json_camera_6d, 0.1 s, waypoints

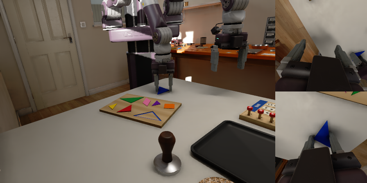R 117 -16 757, 9 93 36, -98 1 20, 49. L 344 -95 647, 7 93 36, -100 9 -4, 94. Camera 277, -8 -93 -35
{"right": {"position": [0.117, -0.016, 0.757], "rotation": [-0.186, 0.372, -0.909, -0.979, 0.010, 0.205], "gripper": 0.049}, "left": {"position": [0.344, -0.095, 0.647], "rotation": [0.067, 0.353, -0.933, -0.995, 0.093, -0.036], "gripper": 0.094}}

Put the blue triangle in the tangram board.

{"right": {"position": [0.118, -0.010, 0.758], "rotation": [-0.178, 0.369, -0.912, -0.981, 0.004, 0.194], "gripper": 0.060}, "left": {"position": [0.344, -0.096, 0.647], "rotation": [0.058, 0.354, -0.934, -0.996, 0.087, -0.028], "gripper": 0.094}}
